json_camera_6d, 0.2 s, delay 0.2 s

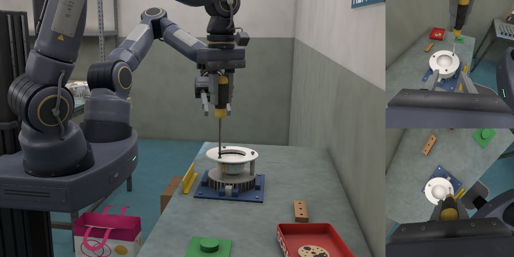R 68 -72 1005, 0 97 23, -84 13 -52, 29. L 69 -50 1171, 7 75 -65, -100 2 -9, 52. Base. Camera 415, 0 -97 -24
{"right": {"position": [0.068, -0.072, 1.005], "rotation": [0.536, 0.196, -0.821, -0.844, 0.130, -0.520], "gripper": 0.029}, "left": {"position": [0.069, -0.050, 1.171], "rotation": [0.049, -0.658, -0.751, -0.996, 0.022, -0.085], "gripper": 0.052}, "base": [0.000, 0.000, 0.000]}

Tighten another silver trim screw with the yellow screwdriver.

{"right": {"position": [0.068, -0.076, 1.003], "rotation": [0.505, 0.200, -0.840, -0.863, 0.127, -0.489], "gripper": 0.000}, "left": {"position": [0.070, -0.050, 1.170], "rotation": [0.050, -0.658, -0.751, -0.996, 0.022, -0.085], "gripper": 0.052}, "base": [0.000, 0.000, 0.000]}
